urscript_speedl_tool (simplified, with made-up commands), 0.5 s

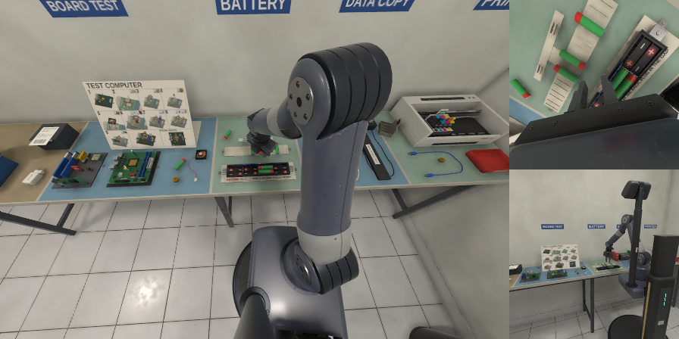R 32 601 463, 6 97 22, 77 9 -63, 28. Base. Head 5 58. Camera 1480, 0 85 53, 100 0 0

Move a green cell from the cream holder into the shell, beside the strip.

speedl(in_tool([0.030, -0.027, 0.032, 0.22, 0.07, -0.64]), a=5)
rq_move(191)
set_base([0.000, 0.000, 0.000])
set_head([0.00, 0.00])
